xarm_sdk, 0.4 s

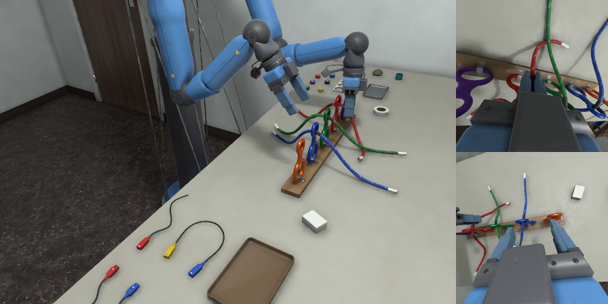R 467 -153 990, 56 6 -83, 1 -100 -7, 75. L 551 94 862, 9 -20 -98, 14 -97 21, 10. Base. Camera 813 -991 1442, -48 67 -56, 83 55 -6
right.set_servo_cartesian([467.3, -152.7, 989.7, -175.2, -33.9, -2.0])
right.set_gripper_position(680)
left.set_servo_cartesian([550.8, 94.4, 862.3, 167.9, -3.6, 8.8])
left.set_gripper_position(89)
base.move(0.0, 0.0, 0.0)

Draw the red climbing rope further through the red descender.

right.set_servo_cartesian([467.4, -152.7, 989.6, -175.2, -33.9, -2.0])
left.set_servo_cartesian([580.7, 95.8, 843.5, 167.9, -3.6, 8.8])
left.set_gripper_position(0)
